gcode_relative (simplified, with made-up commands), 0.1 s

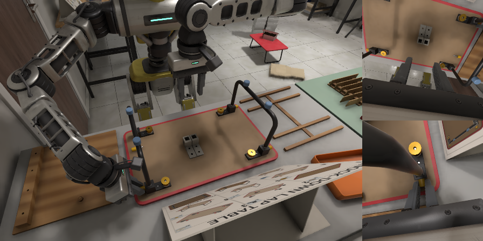R 529 -182 40, -2 42 -91, 100 6 0, 12. L 386 18 240, 0 0 -100, 6 -100 0, 45. Base. Camera 813 -124 591, -67 17 -72, 27 96 -2

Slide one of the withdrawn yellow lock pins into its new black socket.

T1 G91 G1 X0.0 Y0.0 Z0.0 A0.0 B0.0 C0.0 S35.8
